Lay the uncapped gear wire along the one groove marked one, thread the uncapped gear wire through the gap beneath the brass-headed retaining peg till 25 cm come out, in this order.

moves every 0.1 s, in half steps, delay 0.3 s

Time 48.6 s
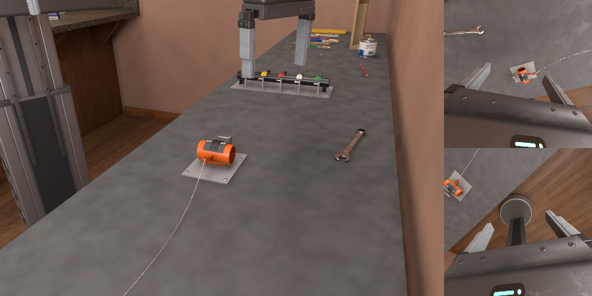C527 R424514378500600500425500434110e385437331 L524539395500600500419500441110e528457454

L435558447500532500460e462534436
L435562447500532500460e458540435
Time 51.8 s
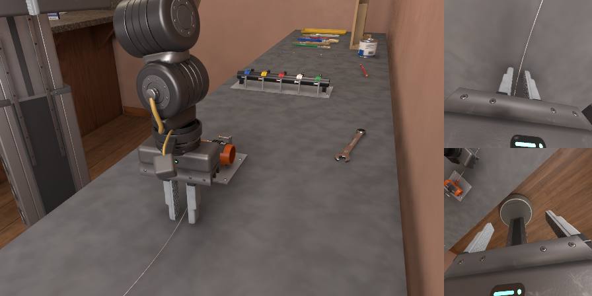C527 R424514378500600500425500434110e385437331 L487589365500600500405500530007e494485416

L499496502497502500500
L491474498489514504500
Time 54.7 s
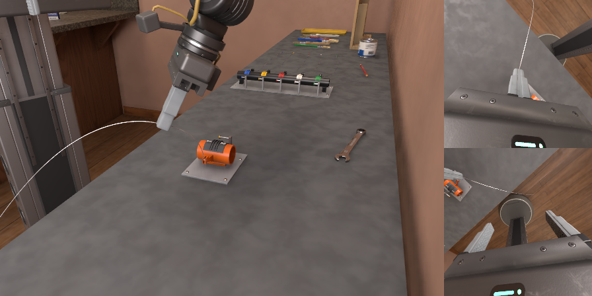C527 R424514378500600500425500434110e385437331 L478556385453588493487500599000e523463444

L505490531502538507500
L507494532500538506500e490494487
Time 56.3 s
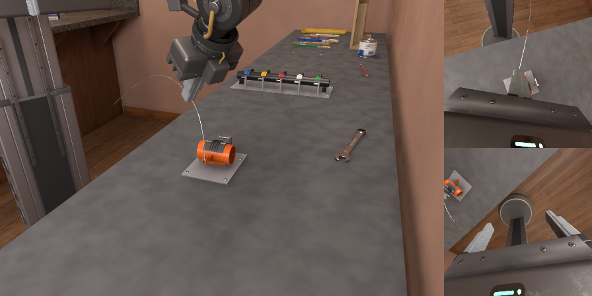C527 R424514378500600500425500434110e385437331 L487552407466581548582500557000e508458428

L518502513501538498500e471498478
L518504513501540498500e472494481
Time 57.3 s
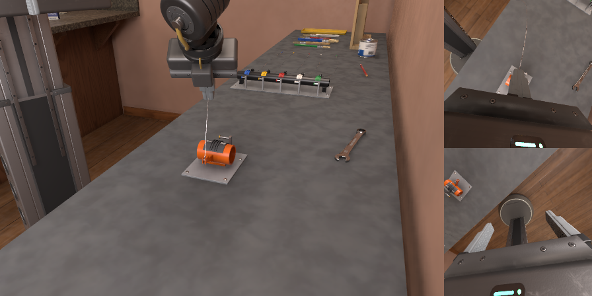C527 R424514378500600500425500434110e385437331 L497554414506580560600500490000e494454418

L518518518488532505500e541496529
L518534528477518509500e578512559
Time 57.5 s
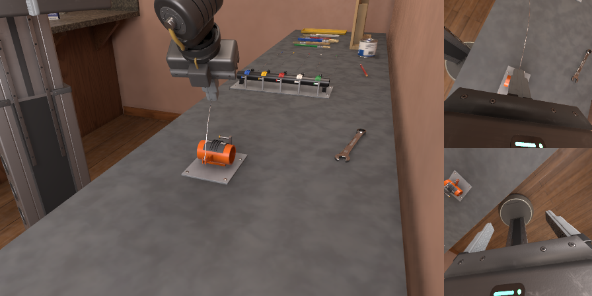C527 R424514378500600500425500434110e385437331 L499555415516581556596500473000e494452418

L513548537468502512500e603528583
L507554538467490514500e607540597
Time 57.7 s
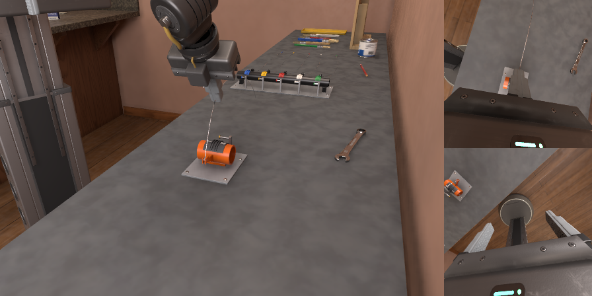C527 R423514378500600500425500434110e385437331 L501557416520583552593500463000e496452420

L502548531471484512500e583544584
L499528517482488506500e550528556
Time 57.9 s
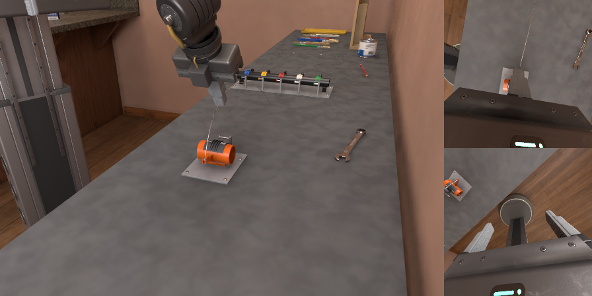C527 R423514378500600500425500434110e385437331 L503562420518590540591500459000e510454430

L498508506493494502500e519510524
Le503500505
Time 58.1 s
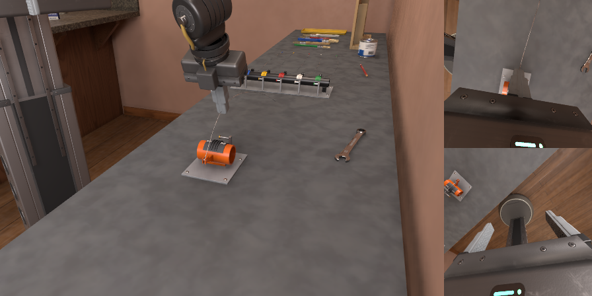C527 R424514378500600500425500434110e385437331 L503567423513594533593500463000e515457435

hold
hold
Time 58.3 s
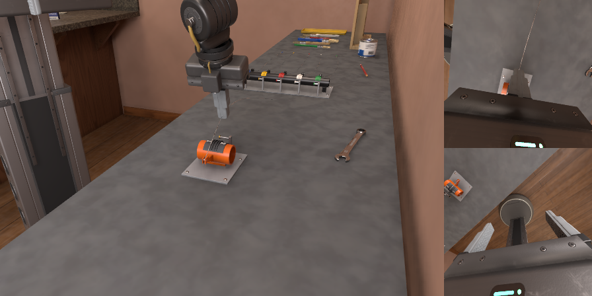C527 R424514378500600500425500434110e385437331 L503569424510596527594500467000e521460441

hold
hold
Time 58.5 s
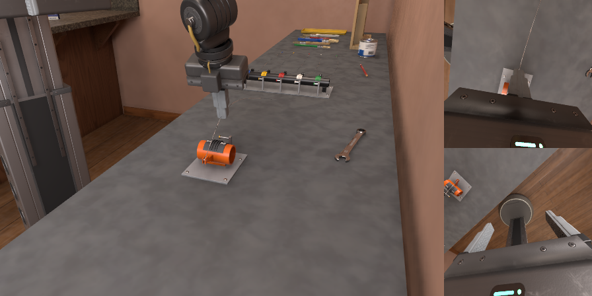C527 R423514378500600500425500434110e385437331 L503569424510596527594500467000e521460442

hold
L502500504
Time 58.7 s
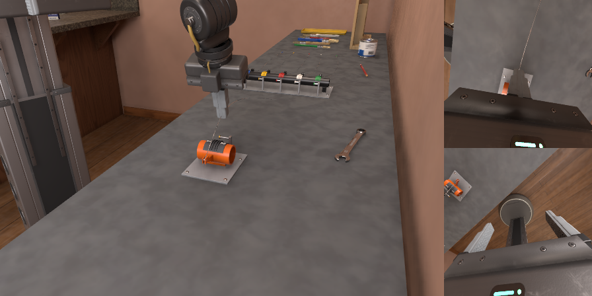C527 R424514378500600500425500434110e385437331 L503569424510596527594500467000e521460442

L503502505
L503508508
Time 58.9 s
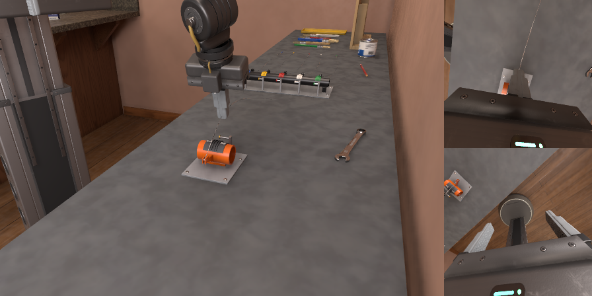C527 R424514378500600500425500434110e385437331 L503569424510596528594500467000e521460442

L504512511e508518506
Le508516506
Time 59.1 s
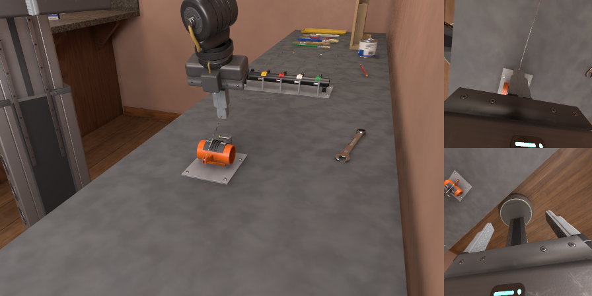C527 R423514378500600500425500434110e385437331 L503569424510596527594500467000e521461442

hold
hold
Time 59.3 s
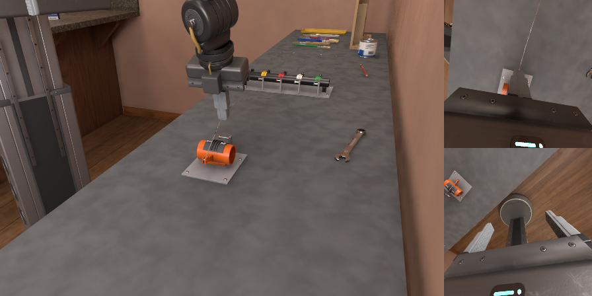C527 R424514378500600500425500434110e385437331 L503570424510596527594500467000e522461442

hold
L501504508
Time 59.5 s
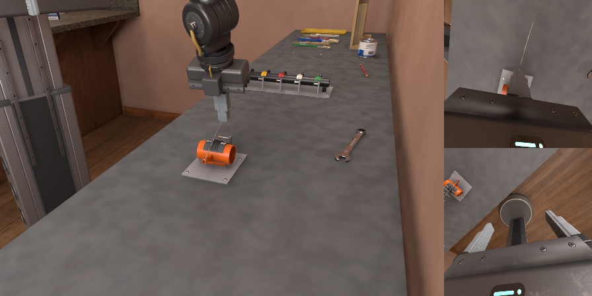C527 R424514378500600500425500434110e385437331 L503571425510596527594500467000e522463443

L501510508
L499516510
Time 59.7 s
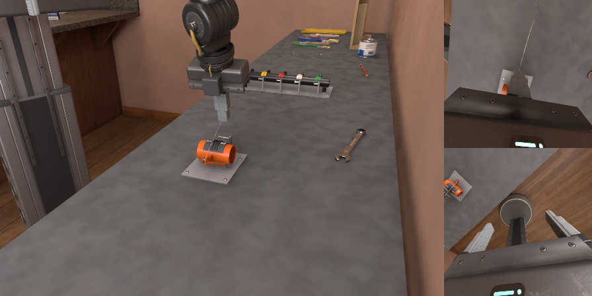C527 R424514378500600500425500434110e385437331 L503571425510596527594500467000e522463443

L501520511500500500500
L499524510497500500500
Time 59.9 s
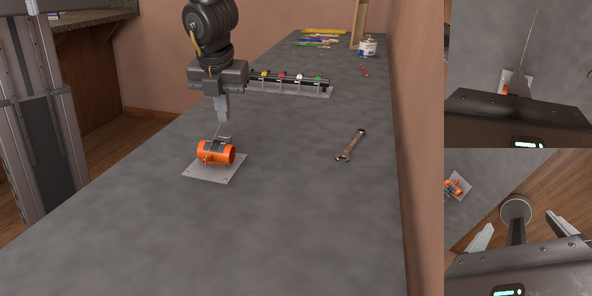C527 R423514378500600500425500434110e385437331 L503571425510596527594500467000e523463443

L495526509497500500500e508532509
L494524508496500502500e511534515
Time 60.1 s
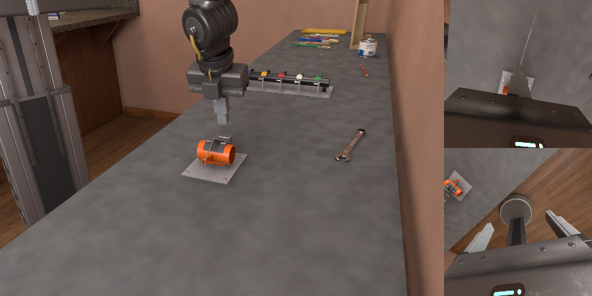C527 R424514378500600500425500434110e385437331 L503574426509596527594500467000e523466443

L492520506495500503500e516528519
L495512506496500502500
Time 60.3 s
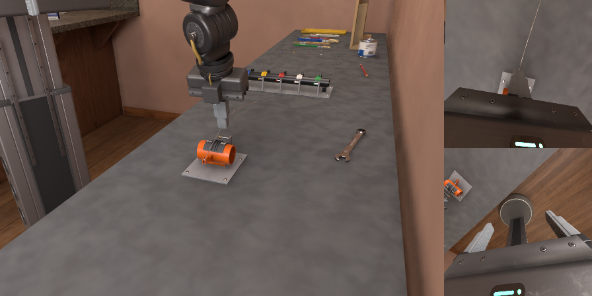C527 R424514378500600500425500434110e385437331 L503576426509596526594500467000e523467443

hold
hold
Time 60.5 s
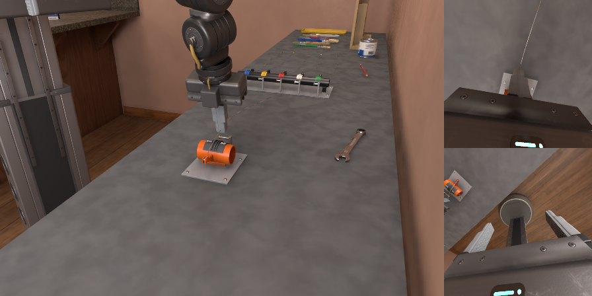C527 R424514378500600500425500434110e385437331 L502578426508597524594500467000e524470445

hold
hold
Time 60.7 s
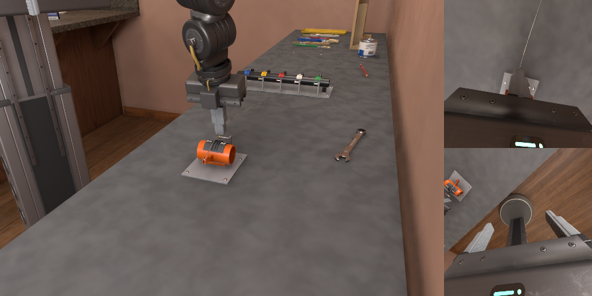C527 R424514378500600500425500434110e386437331 L501579426508597522594500467000e525472446

hold
hold
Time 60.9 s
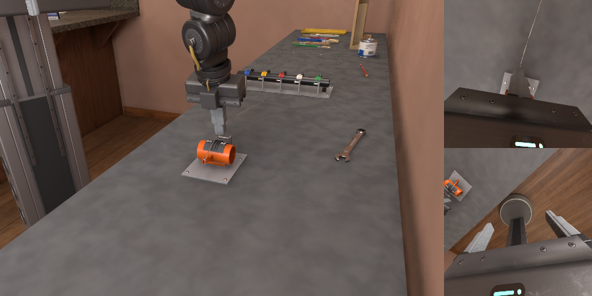C527 R423514378500600500425500434110e386437331 L501579426508597522594500467000e525472446

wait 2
L499512504488500505500
L497520500474500509500e535526564
L501520498471500509500e539538581
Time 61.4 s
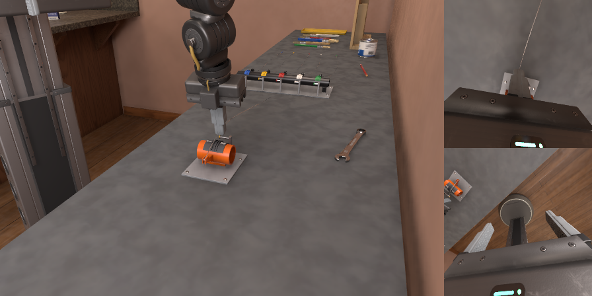C527 R424514378500600500425500434110e386437331 L501579426508597522594500467000e525472446

R502498504 L507516498477500509500e528536569
L514512499488502505500e516518543
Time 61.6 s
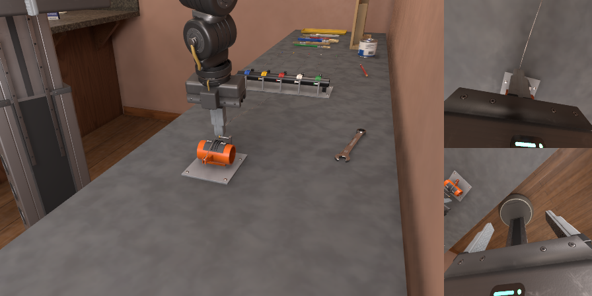C527 R423514377500600500425500434110e385437331 L501581426505599513594500467000e529474453

L518508500
L520502498504504498500
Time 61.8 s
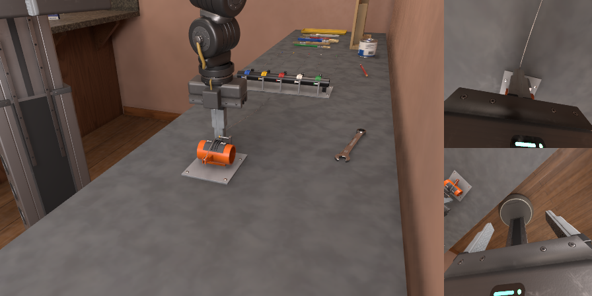C527 R424513378500600500425500434110e385437331 L501582425501600503594500467000e533478460

L521498497507506498500
L518496497508508497500
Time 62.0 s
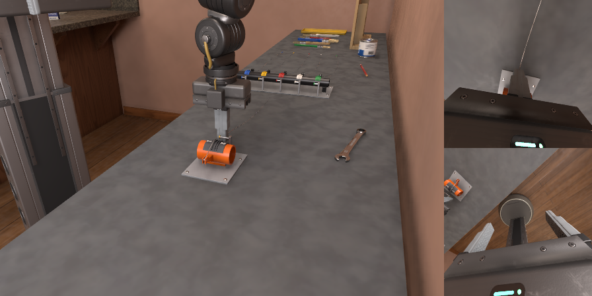C527 R424514378500600500425500434110e385437331 L503583425501600502594500466000e533478462

L513496500508506497500
L506498502507502498500
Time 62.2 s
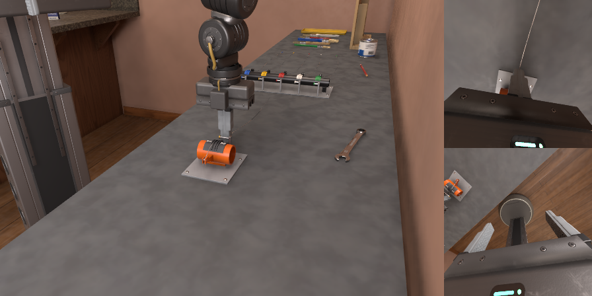C527 R423514378500600500425500434110e385437331 L505583424501600503593500464000e533478462

hold
L503500503
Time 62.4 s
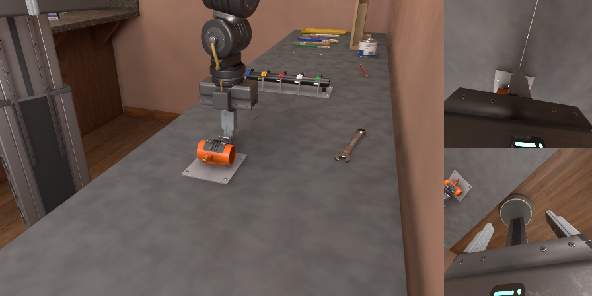C527 R423514378500600500425500434110e385437331 L506582423502600505592500462000e533477461

hold
hold
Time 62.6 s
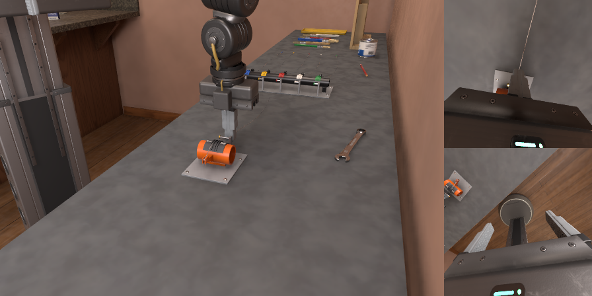C527 R423514378500600500425500434110e385437331 L506582424503600507592500461000e532477459

hold
hold
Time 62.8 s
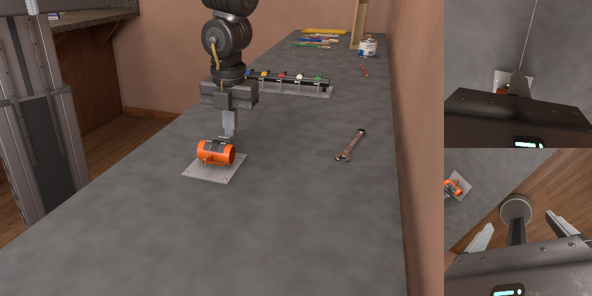C527 R423514378500600500425500434110e385437331 L507582424503600507592500462000e532477459

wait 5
L503502503501500498519
hold
hold
hold
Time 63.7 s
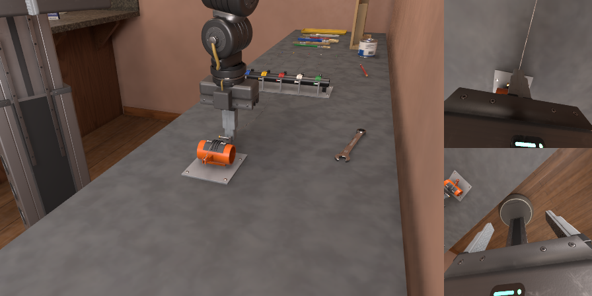C527 R423514378500600500425500434110e385437331 L507582424503600507592500461000e532477459

hold
hold
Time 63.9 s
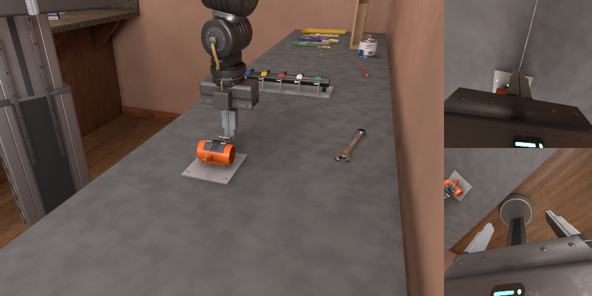C527 R423514378500600500425500434110e385437331 L507582424503600508592500461008e532477459

L498496499
L500488500
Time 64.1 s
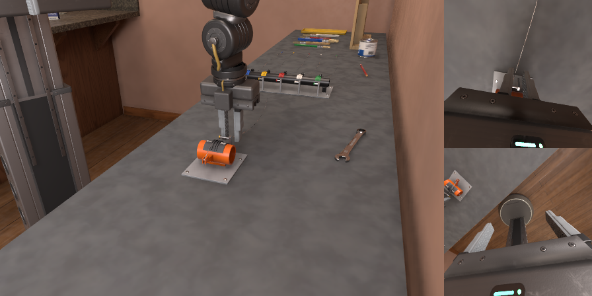C527 R424514378500600500425500434110e385437331 L507582424503600508592500462019e532477459

L499474502500500500540
L500454503500500500540
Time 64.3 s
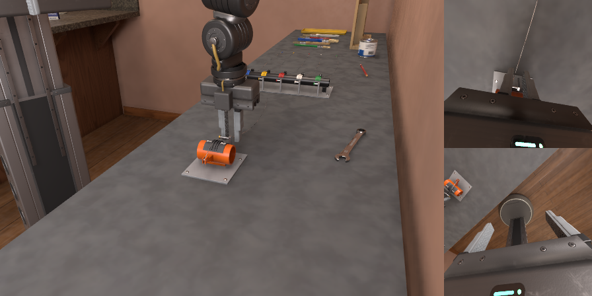C527 R424514378500600500425500434110e385437331 L507582424503600508592500462019e532477459

L500436503500500500540
L500430503500500500540
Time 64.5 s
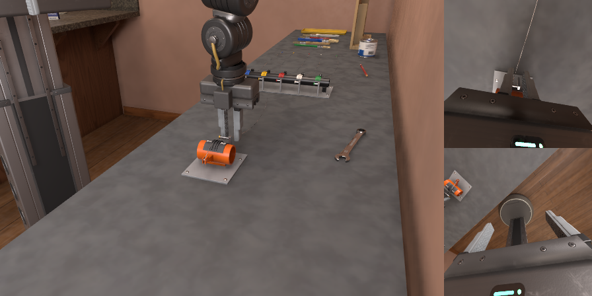C527 R424514378500600500425500434110e385437331 L507581424503600508592500462019e532475459

L500434503500500500540
L502448501500500500540
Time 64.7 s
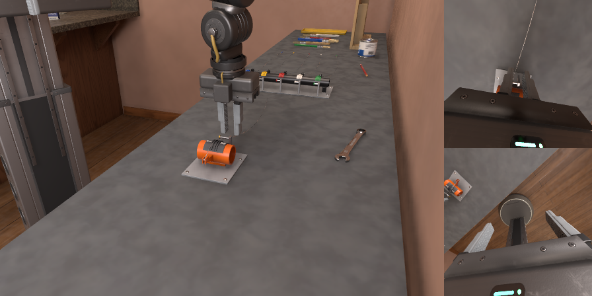C527 R424514378500600500425500434110e385437331 L507575424503600508592500461033e533470461

L502464501500500500540
L502482501502500501526e497482500
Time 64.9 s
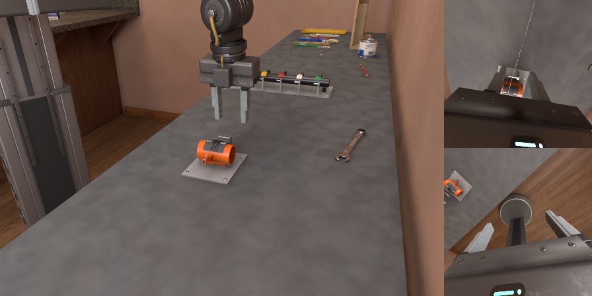C527 R424514378500600500425500434110e385437331 L507567424504600507592500461062e533465463

hold
hold
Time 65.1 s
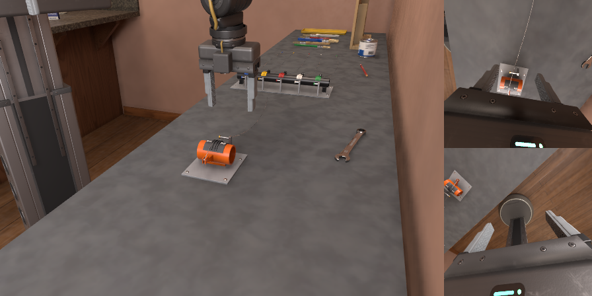C527 R423514378500600500425500434110e385437331 L507563424504600507592499462084e533464463

hold
hold
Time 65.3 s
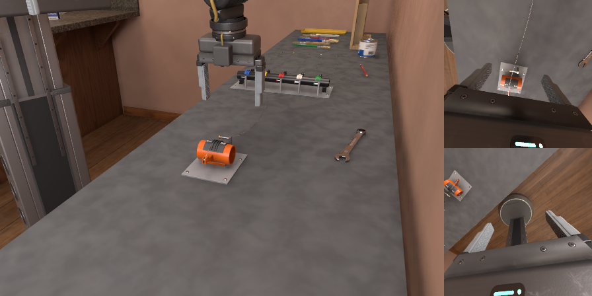C527 R424514378500600500425500434110e385437331 L507561425503600508592500462110e533461463

hold
hold
